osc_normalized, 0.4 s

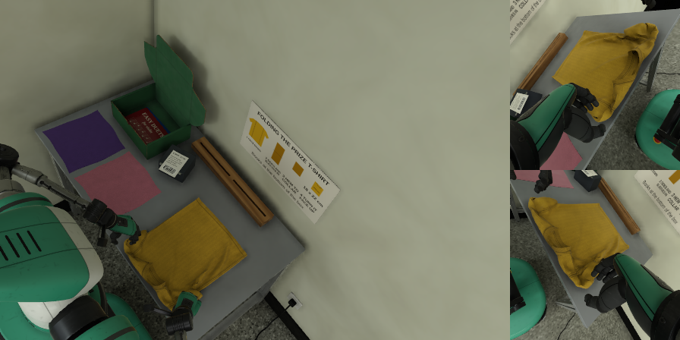R 291 -177 103, -12 0 -99, 85 52 -11, 38, tips 14 21 124, 21 74 125, 4 74 125, -12 74 122, -28 76 109. L 276 149 86, -18 0 -98, -88 45 16, 38, tips 15 -20 124, 21 -74 125, 4 -74 125, -13 -74 122, -27 -76 109. Base. Camera 45 -425 1534, 48 31 -82, 74 -64 19

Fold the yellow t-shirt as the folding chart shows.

[0.011, -0.005, -0.009, 0.000, -0.008, 0.043, 0.20, 0.000, 0.000, 0.000, 0.000, 0.000, 0.000, 0.000, 0.000, 0.000, 0.000, 0.000, 0.000, 0.000, 0.000, 0.000, 0.017, 0.010, -0.002, -0.007, -0.021, -0.049, 0.20, 0.000, 0.000, 0.000, 0.000, 0.000, 0.000, 0.000, 0.000, 0.000, 0.000, 0.000, 0.000, 0.000, 0.000, 0.000, 0.000, 0.000, 0.000]
